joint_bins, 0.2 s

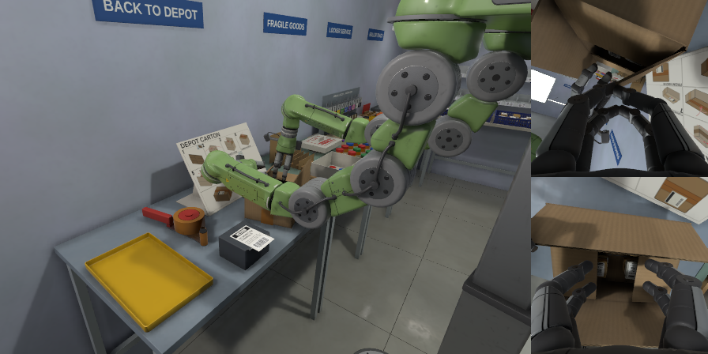R joints -19 19 53 30 38 -116 110, 619 -13 163, 13 4 -99, 61 -79 5, 73, tips 19 -45 147, 18 44 147, -18 44 147, -18 -45 147. L joints 15 9 30 59 101 -108 -112, 611 105 191, 31 -86 -39, 80 46 -37, 0, tips 17 -3 142, 18 -9 148, -18 -5 145, -18 4 145. Torso joints 771. Base. Camera -143 715 614, 69 -59 -41, -64 -77 3

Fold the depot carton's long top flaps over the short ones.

123 105 151 151 124 109 81 118 128 130 128 128 122 128 128 122 128 128 135 128 128 128 128 128 128 128 128 0 128 128 128 128 128 128 128 128 128 128 128 128 128 128 128 128
